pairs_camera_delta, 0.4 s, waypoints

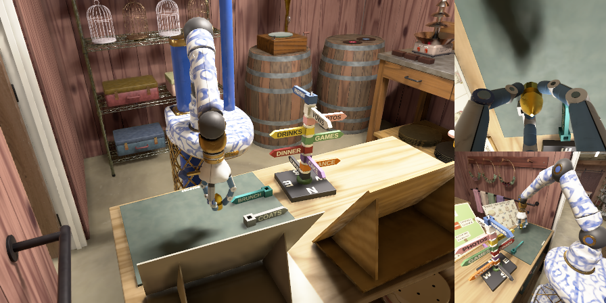R -31 151 1034, 4 88 48, 24 -47 85, 26, tips 0 -19 147, 19 9 147, -20 11 147. Base. Camera 731, -4 -88 -48

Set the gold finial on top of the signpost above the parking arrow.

position x=+36 y=-103 z=-22 rotation rx=-0.1 ry=-8.5 rz=-4.7 grip=-15 thumb thumb_x=+0 thumb_y=+9 thumb_z=-4 index index_x=-16 index_y=-6 index_z=-8 middle middle_x=+15 middle_y=-7 middle_z=-8 | base forward=+1 left=+0 turn_left=+0.0
